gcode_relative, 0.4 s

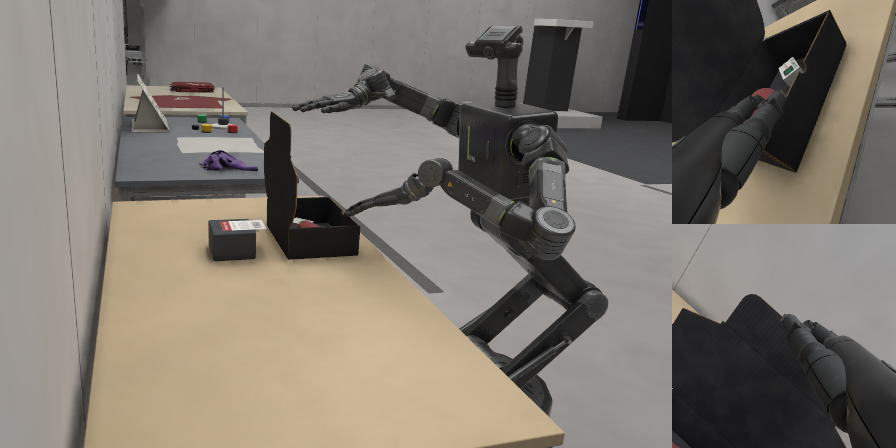R 583 -13 311, 45 12 -88, 85 23 47, 30, tips 57 104 74, 27 144 97, 4 154 102, -17 145 97, -39 120 88. L 457 168 82, 10 -10 -99, -70 70 -14, 30, tips 56 -104 74, 27 -143 96, 4 -153 102, -18 -142 101, -40 -123 85. Base. Camera 1076 1607 594, -30 -90 -31, -95 30 5

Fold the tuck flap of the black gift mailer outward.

T1 G91 G1 X38.3 Y3.6 Z-15.6 A0.2 B0.1 C-0.5 S30.1
T1 M100 (thumb) -1.2 -0.2 -0.2
T1 M100 (ring) 0.2 -1.1 0.8
T2 G91 G1 X-0.1 Y0.2 Z-24.9 A0.2 B-0.1 C-0.3 S29.7
T2 M100 (ring) 0.5 0.1 0.1
